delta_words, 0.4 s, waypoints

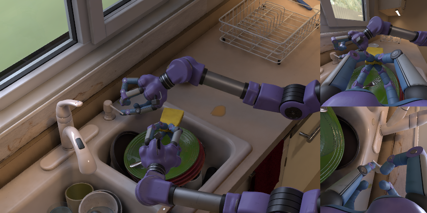R -167 1278 1456, -82 55 -15, -42 -40 81, 19, tips 0 -5 181, 34 0 132, 0 34 132, -34 0 132. L -10 1222 1289, 19 0 98, 70 -70 -13, 11, tips 0 17 173, 13 3 172, -1 -13 172, -14 -1 172. Camera 1362, -2 66 75, 100 3 0

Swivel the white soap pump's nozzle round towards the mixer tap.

R left 10 up 21 near 14 tipnear 1 ccw 1 tipleft 1 close 2t500501499i500500500m500500500r500500500 L right 0 close 11t500481488i473497479m501528479r528501479
